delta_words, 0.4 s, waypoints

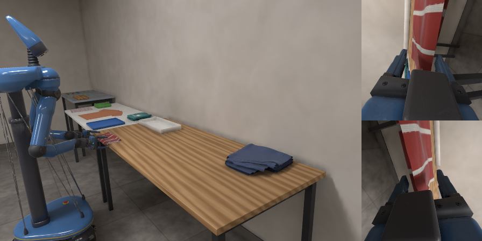R -632 625 1906, 73 23 64, 17 -97 15, 70. L -737 624 2066, 88 22 43, -20 98 -10, 70. Base. Camera 628, -1 24 97, 100 5 0

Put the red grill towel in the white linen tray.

R right 2 away 1 cw 1 close 10 L right 2 away 2 tipaway 0 close 10 B500500500
